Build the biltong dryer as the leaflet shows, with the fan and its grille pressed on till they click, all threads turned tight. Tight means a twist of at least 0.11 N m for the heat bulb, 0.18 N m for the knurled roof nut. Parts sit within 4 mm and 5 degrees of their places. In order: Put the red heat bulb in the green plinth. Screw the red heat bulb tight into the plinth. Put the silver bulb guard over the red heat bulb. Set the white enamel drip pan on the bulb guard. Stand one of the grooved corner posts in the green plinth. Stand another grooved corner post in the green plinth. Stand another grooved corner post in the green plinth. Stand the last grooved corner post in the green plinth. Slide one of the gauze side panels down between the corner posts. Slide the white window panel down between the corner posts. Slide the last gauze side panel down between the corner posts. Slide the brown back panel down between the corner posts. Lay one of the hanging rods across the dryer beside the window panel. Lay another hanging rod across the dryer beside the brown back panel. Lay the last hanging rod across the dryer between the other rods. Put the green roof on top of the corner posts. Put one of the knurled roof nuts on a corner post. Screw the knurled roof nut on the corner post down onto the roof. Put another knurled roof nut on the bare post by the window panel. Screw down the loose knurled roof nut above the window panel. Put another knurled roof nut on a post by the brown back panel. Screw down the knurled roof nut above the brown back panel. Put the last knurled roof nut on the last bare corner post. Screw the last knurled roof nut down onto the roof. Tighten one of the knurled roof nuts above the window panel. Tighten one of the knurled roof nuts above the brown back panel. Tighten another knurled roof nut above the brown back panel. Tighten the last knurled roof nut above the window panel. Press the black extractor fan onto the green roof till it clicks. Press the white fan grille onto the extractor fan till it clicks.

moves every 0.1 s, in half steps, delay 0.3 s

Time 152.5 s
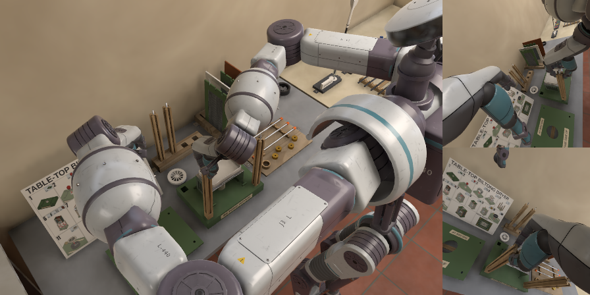C549 R488736433501600503442498581007t524538653i525575655m509556579e551674513 L440703413500600500494500400119t522514652i530370654m506370654e492636292

R500498500
hold
hold
R502500501
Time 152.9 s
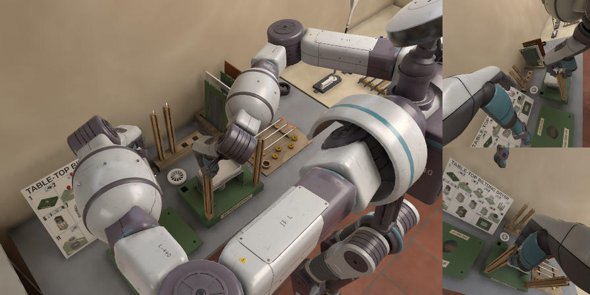C549 R488736433500600503442498581007t524538653i525575655m509556579e551674513 L440703413500600500494500400119t522514652i530370654m506370654e492636291

R502502501
R502504501
R500508500
R500510500
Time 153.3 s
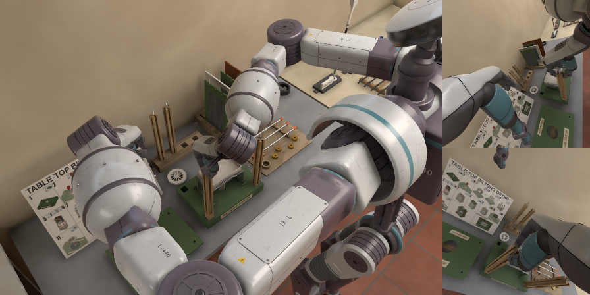C549 R488736433500600503442498581007t524538653i525575655m509556579e551674513 L440703413500600500494500400119t522514652i530370654m506370654e492636291

R500512500
R500516500
R500500500
Rt502519495i502479493
